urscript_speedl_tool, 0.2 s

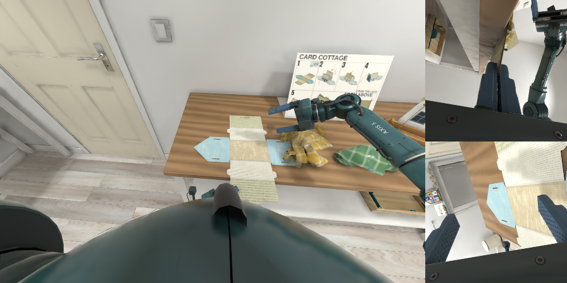R 247 394 439, -80 54 27, 54 84 -9, 96. L 79 523 216, 87 -1 48, -1 -100 -1, 1. Base. Head 4 49. Camera 525, 0 76 65, 100 0 0

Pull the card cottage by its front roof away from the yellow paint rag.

speedl(in_tool([-0.085, 0.121, -0.064, -1.27, -0.15, -0.20]), a=5) # right
rq_move(0) # right
speedl(in_tool([0.000, 0.000, 0.000, 0.00, 0.00, 0.00]), a=5) # left
rq_move(255) # left
set_base([0.000, 0.000, 0.00])
set_head([0.00, 0.00])
